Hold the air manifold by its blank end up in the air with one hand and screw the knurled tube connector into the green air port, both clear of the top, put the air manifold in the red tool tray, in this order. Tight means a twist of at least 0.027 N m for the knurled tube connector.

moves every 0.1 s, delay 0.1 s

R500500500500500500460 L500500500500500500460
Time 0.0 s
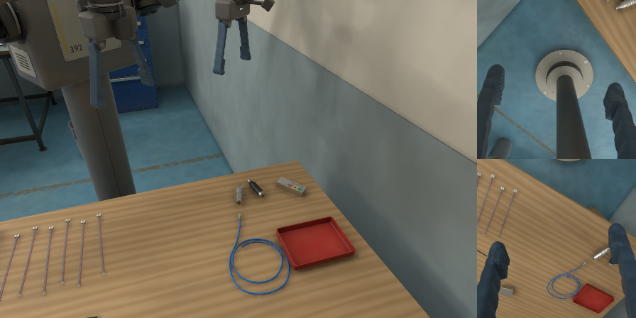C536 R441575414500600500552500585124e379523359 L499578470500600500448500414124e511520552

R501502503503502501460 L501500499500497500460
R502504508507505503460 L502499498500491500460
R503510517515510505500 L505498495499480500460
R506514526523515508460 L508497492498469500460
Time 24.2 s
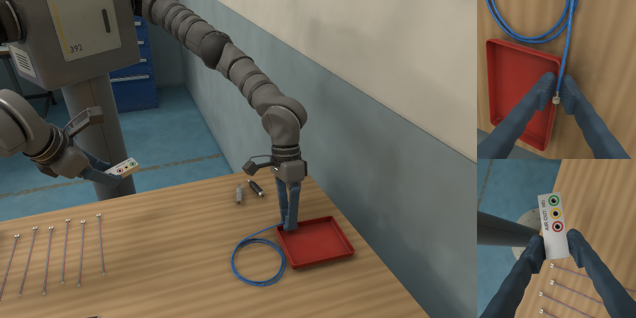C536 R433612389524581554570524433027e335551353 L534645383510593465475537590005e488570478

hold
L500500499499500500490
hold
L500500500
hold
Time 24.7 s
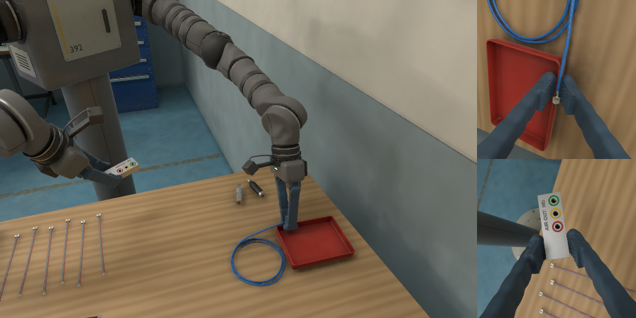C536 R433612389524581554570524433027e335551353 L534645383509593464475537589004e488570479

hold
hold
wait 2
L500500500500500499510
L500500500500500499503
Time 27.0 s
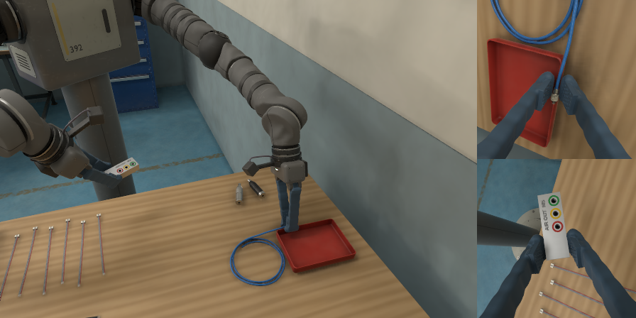C536 R433612389524581554570524433027e335551353 L535645382510593464475538589008e486570476

hold
hold
hold
hold
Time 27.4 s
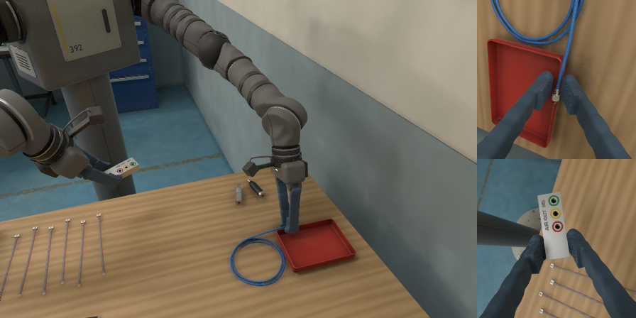C536 R433612389524581554570524433027e335551353 L535645382510593464475538589011e486570476

hold
hold
hold
L501500500501499498500
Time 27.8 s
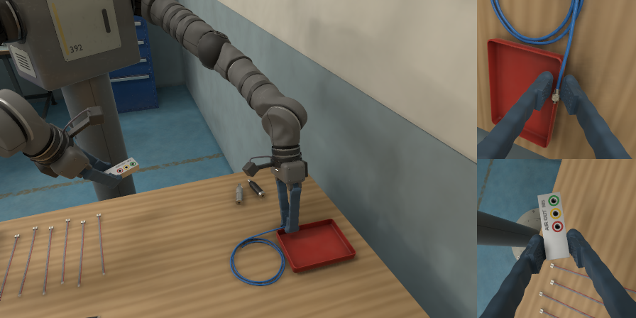C536 R433612389524581554570524433027e335551353 L535645382510593464475538589011e486570476

L501500501502498496500
L502499501502498494500
L501500501501498494500
L501500501
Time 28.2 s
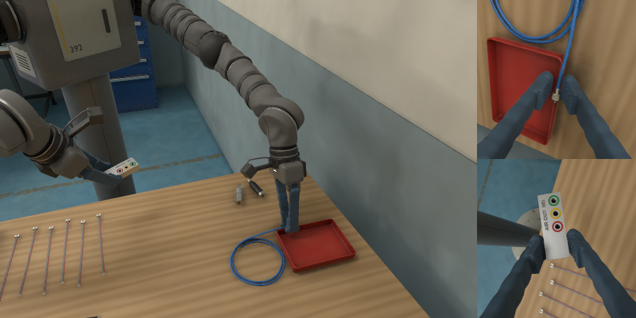C536 R433612389524581554570524433027e335551353 L535645382516593466475537590011e487570478

hold
hold
hold
L500500500501500500489
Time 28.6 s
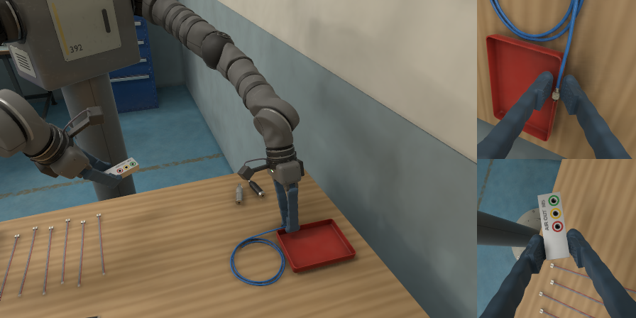C536 R433612389524581554570524433027e335551353 L535645382518592466476538589011e488571479

hold
hold
hold
hold
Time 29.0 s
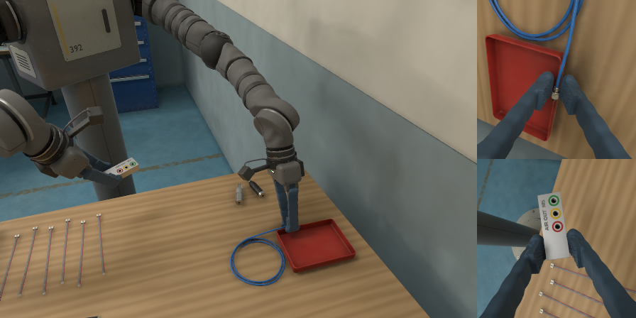C536 R433612389524581554570524433027e335551353 L535645383518593467476537590000e487570478

hold
hold
hold
hold
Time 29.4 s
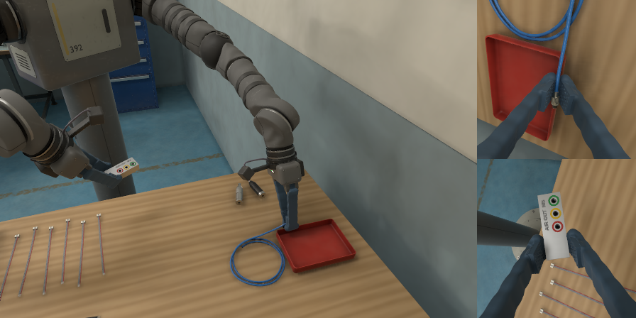C536 R433612389524581554570524433027e335551353 L535645382518593467476537590000e487570478

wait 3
L500499500
L500499500500500500510
L500499500500500500503
L500499500500500500505
hold
hold
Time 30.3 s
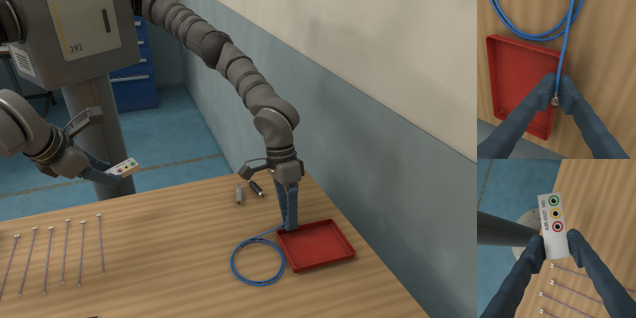C536 R433612389524581554570524433027e335551353 L535645382518593467476537590008e488570478

hold
hold
hold
hold
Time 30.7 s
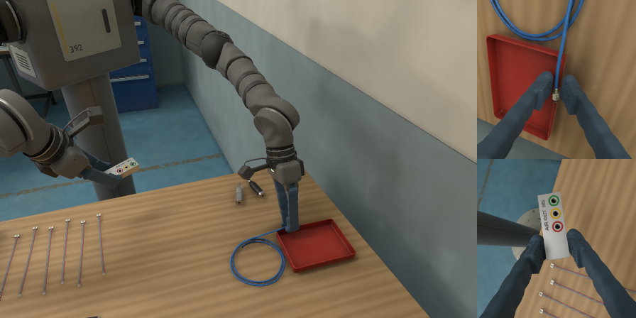C536 R433612389524581554570524433027e335551353 L535645382518593467476537590011e488570478

hold
hold
L501500500
hold
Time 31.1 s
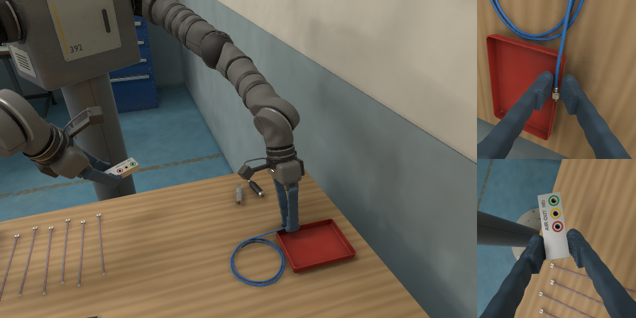C536 R433612389524581554570524433027e335551353 L535645383518593467476537590011e488570478

L501500500
hold
L500500500500500500503
hold
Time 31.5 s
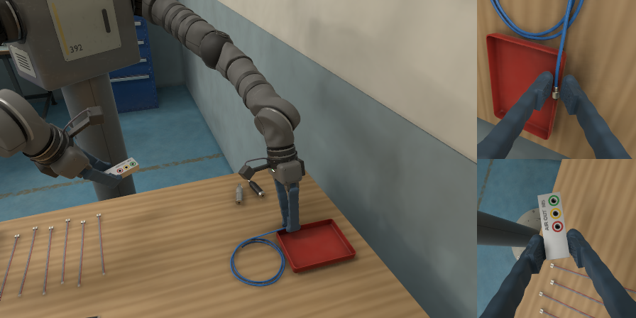C536 R433612389524581554570524433027e335551353 L536645383518593467476537590011e488570478

hold
hold
L500500500500500500495
hold
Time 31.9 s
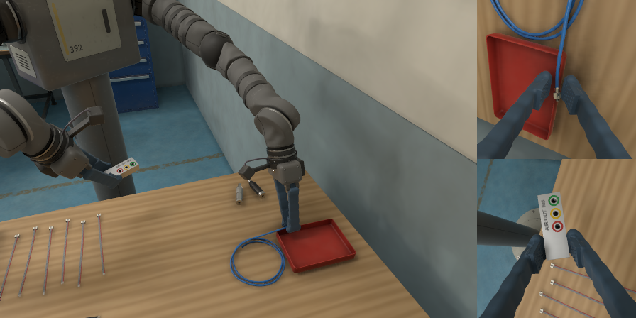C536 R433612389524581554570524433027e335551353 L536645383518593467476537590014e488570478

hold
hold
L500501500500500500497
hold
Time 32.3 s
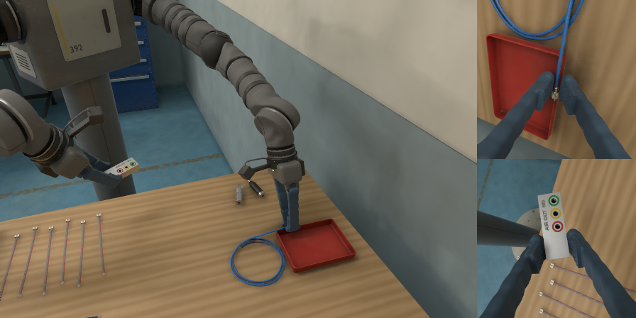C536 R433612389524581554570524433027e335551353 L536645383518593467476537590008e487570478

L500502500
hold
hold
hold
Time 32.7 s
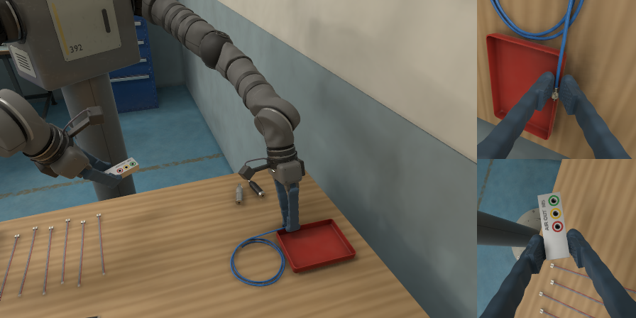C536 R433612389524581554570524433027e335551353 L536645382518593467476537590008e487570478

L500502500
hold
hold
R500499501 L500497500
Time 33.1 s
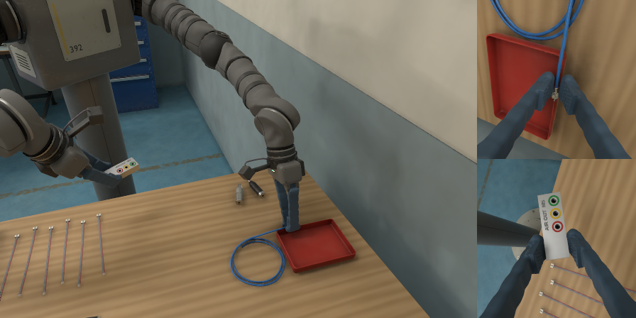C536 R433612389524581554570524433027e335551353 L536645382518593467476537590008e487570478

R501497501501501500500 L500491500
R502494503503502501500 L500479500
R502491504504502501500 L500469500
R503490505505502501500 L501462500
